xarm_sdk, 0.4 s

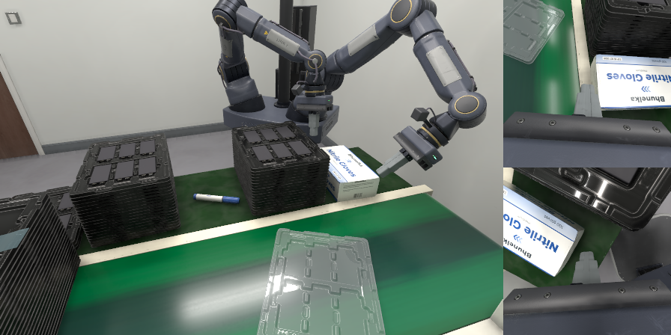R 266 243 857, 18 12 -98, -24 -96 -16, 0. L 429 484 855, 33 -62 -72, -82 -56 11, 0. Camera 1129 506 1240, -74 -44 -51, -49 87 -3
right.set_servo_cartesian([265.5, 243.4, 857.0, -170.5, -8.2, -15.7])
right.set_gripper_position(0)
left.set_servo_cartesian([429.0, 484.1, 854.8, 171.6, -43.7, -49.7])
left.set_gripper_position(0)

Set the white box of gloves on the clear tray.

right.set_servo_cartesian([267.3, 245.8, 837.8, -170.6, -8.2, -15.7])
left.set_servo_cartesian([428.9, 483.1, 835.8, 171.6, -43.7, -49.7])
